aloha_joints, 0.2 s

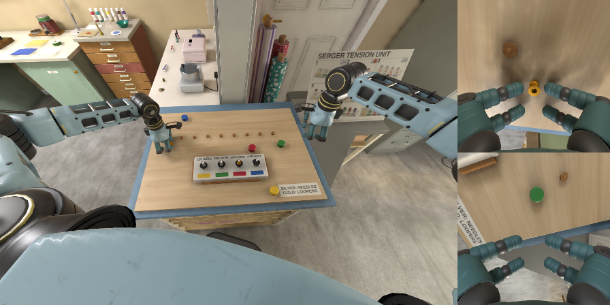R joints 93 32 -99 75 94 -83 38, 563 -172 116, 0 0 -100, 100 8 0, 28, tips 19 -22 109, 19 22 109, -19 22 109, -19 -21 109. L joints 76 75 -97 102 -98 71 -123, 431 385 10, 0 0 -100, -88 -47 0, 24, tips 19 20 109, 19 -20 109, -19 -20 109, -19 20 109. Torso joints 724. Base. Head 15 57. Camera 122 20 561, 53 14 -84, 26 -96 0
[1.329, 1.310, -1.694, 1.776, -1.714, 1.238, -2.153, 0.22, 0.019, 0.020, 0.109, 0.019, -0.020, 0.109, -0.019, -0.020, 0.109, -0.019, 0.020, 0.109, 1.621, 0.554, -1.728, 1.304, 1.643, -1.454, 0.663, 0.25, 0.019, -0.022, 0.109, 0.019, 0.022, 0.109, -0.019, 0.022, 0.109, -0.019, -0.021, 0.109, 0.724, 0.000, 0.000, 0.000, 0.266, 0.988]

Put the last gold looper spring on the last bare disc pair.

[1.324, 1.309, -1.696, 1.772, -1.716, 1.230, -2.154, 0.22, 0.019, 0.020, 0.109, 0.019, -0.020, 0.108, -0.019, -0.020, 0.109, -0.019, 0.020, 0.109, 1.621, 0.553, -1.728, 1.304, 1.643, -1.454, 0.663, 0.25, 0.019, -0.022, 0.109, 0.019, 0.022, 0.109, -0.019, 0.021, 0.109, -0.019, -0.021, 0.109, 0.724, 0.000, 0.000, 0.000, 0.266, 0.988]
